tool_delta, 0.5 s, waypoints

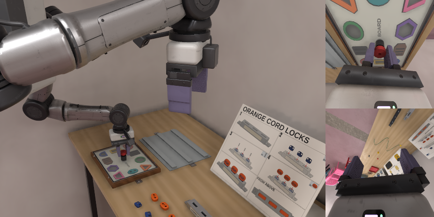R 43 219 549, 0 100 0, 36 0 93, 94. L -184 717 1166, 0 100 0, -96 0 -29, 27. Base. Camera 778, -1 41 91, 100 2 0

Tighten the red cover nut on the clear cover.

R500500501 L500501500500500636491 B500500500
